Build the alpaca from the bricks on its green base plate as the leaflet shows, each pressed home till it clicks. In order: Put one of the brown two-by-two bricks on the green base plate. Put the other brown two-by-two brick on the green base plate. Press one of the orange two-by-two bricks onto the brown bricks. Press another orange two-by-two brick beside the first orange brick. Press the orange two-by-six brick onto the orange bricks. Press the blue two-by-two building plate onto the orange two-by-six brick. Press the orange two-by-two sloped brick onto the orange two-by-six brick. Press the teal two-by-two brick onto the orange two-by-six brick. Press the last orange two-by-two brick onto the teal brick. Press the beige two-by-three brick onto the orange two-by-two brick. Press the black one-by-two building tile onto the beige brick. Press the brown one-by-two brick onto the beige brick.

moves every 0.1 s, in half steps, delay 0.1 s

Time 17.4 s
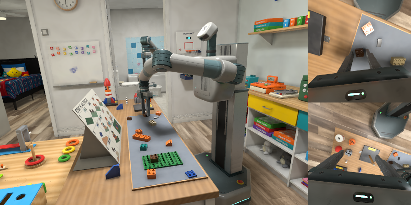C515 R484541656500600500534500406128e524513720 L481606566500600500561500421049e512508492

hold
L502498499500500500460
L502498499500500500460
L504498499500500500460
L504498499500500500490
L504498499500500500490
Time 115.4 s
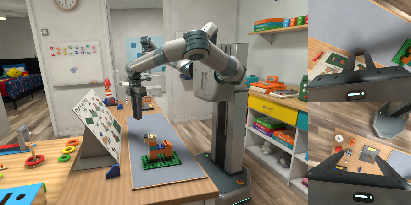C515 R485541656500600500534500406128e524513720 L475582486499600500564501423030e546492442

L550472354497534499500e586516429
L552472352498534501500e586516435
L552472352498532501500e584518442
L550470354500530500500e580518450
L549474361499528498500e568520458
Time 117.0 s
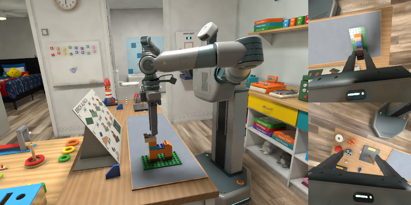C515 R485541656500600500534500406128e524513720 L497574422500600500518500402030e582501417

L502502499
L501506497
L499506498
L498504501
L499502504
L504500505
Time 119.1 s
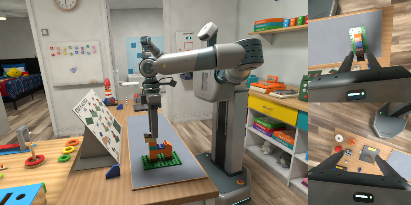C515 R484541656500600500534500406128e524513720 L497577422500600500518500402049e582503417

hold
hold
L502480499
L503460501500500500540
L500434513500500500540e494468513
L497420528500500500540e489458518
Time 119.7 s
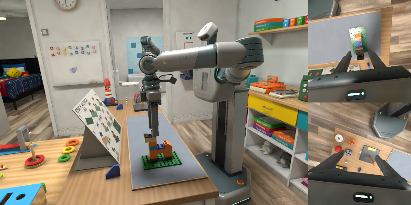C515 R485541656500600500534500406128e524513720 L497573422500600500518500402082e582502417

L493416549500500500539
L492424564
L491442568
L491458562
L495476548
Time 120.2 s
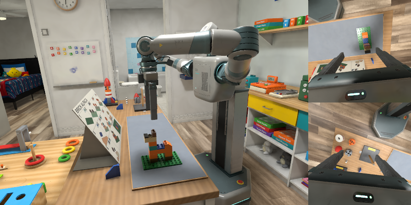C515 R485541656500600500534500406128e524513720 L495557434500600500518500402128e580493421

L497488535
L500496519
L501498508
hold
hold
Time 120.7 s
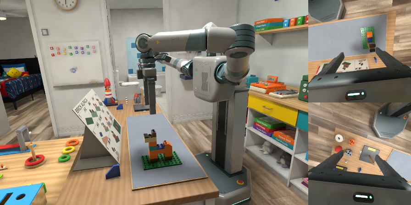C515 R485541656500600500534500406128e524513720 L494555440500600500518500402128e577491423

hold
hold
hold
hold
hold
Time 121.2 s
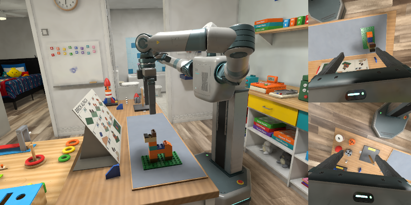C515 R485541656500600500534500406128e524513720 L494555440500600500518500402128e577491423

hold
hold
hold
hold
hold
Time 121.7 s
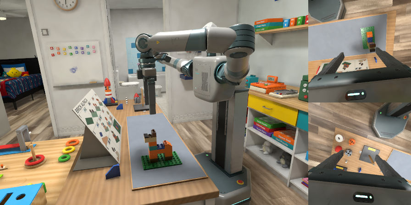C515 R485541656500600500534500406128e524513720 L494555440500600500518500402128e577491423

done
